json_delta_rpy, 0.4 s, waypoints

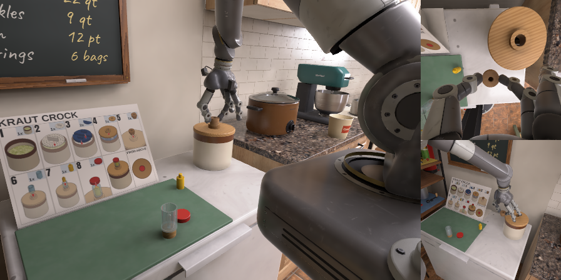R 680 -97 241, 18 -1 -98, 10 -100 3, 32, tips 0 -29 175, 30 108 170, 0 26 178, -30 94 176. Camera -83 398 472, 80 -50 -34, -52 -85 5

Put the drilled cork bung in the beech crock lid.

{"arm": {"position": {"x": 85.7, "y": -57.1, "z": -2.5}, "rotation": {"roll": -0.6, "pitch": -0.4, "yaw": -16.1}, "grip": 0.11, "thumb": {"thumb_x": 0.0, "thumb_y": 14.1, "thumb_z": -4.5}, "index": {"index_x": 0.0, "index_y": 0.6, "index_z": -0.1}, "middle": {"middle_x": 0.0, "middle_y": -21.2, "middle_z": -7.6}, "ring": {"ring_x": 0.0, "ring_y": 0.1, "ring_z": -0.1}}}
